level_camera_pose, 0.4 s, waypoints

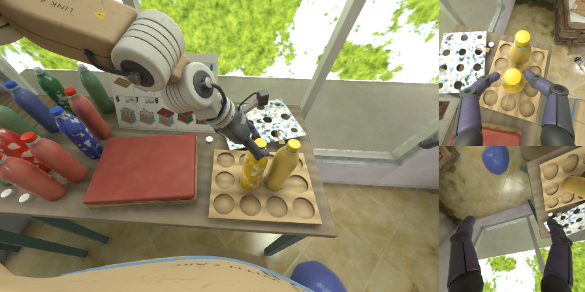R 447 262 171, 7 99 13, -90 0 44, 126, tips 0 -74 146, 0 74 147. L 98 355 278, 62 77 15, 24 0 -97, 43, tips 0 30 146, 0 -30 147. Base. Head 9 53. Camera 1388, 0 80 60, 100 0 0
R612565293507599513410500544126t500500500i500500500 L525589319562577515524500403043t500500500i500500500 B500500500 E500500

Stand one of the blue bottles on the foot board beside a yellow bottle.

L515581322559579518531499405047t500502500i500498500
